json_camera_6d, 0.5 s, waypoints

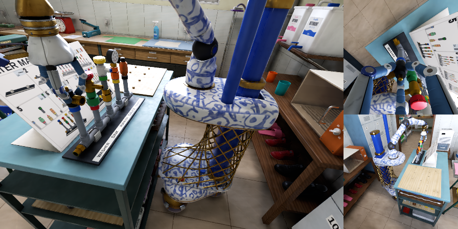R -279 -54 425, -5 79 61, -32 -59 74, 24, tips 0 -20 146, 17 10 146, -18 10 146. Base. Camera 1235, 6 -81 -58
{"arm": {"position": [-0.279, -0.054, 0.425], "rotation": [-0.947, 0.158, -0.279, -0.317, -0.591, 0.741], "gripper": 0.024, "thumb": [0.000, -0.020, 0.146], "index": [0.017, 0.010, 0.146], "middle": [-0.018, 0.010, 0.146]}, "base": [0.000, 0.000, 0.000]}

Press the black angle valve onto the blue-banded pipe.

{"arm": {"position": [-0.279, -0.058, 0.420], "rotation": [-0.947, 0.154, -0.281, -0.317, -0.581, 0.750], "gripper": 0.010, "thumb": [0.000, 0.001, 0.135], "index": [-0.008, -0.005, 0.129], "middle": [0.007, -0.007, 0.129]}, "base": [0.000, 0.000, 0.001]}
